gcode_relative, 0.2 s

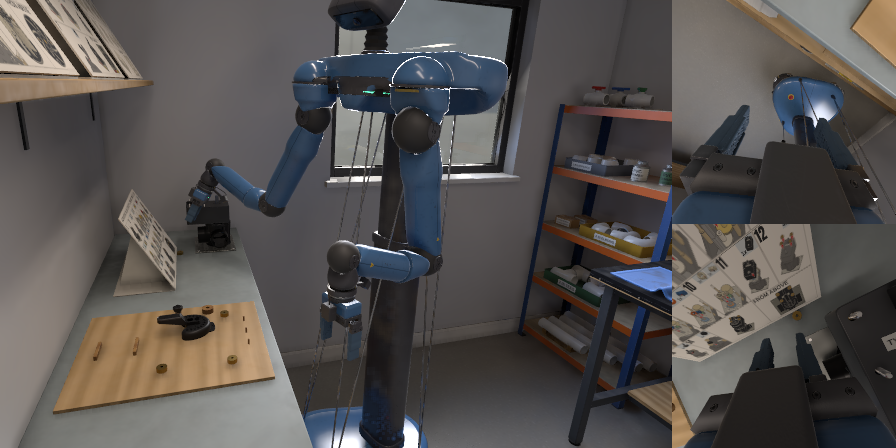R 312 -721 1024, 42 -17 -89, -57 -81 -12, 34. L 300 234 954, 0 0 -100, 0 -100 0, 94. Base. Camera 880 945 1541, -59 -75 -30, -80 60 4

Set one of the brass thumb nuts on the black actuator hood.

T1 G91 G1 X3.1 Y-2.9 Z1.5 A5.1 B-4.7 C-12.2 S34.0
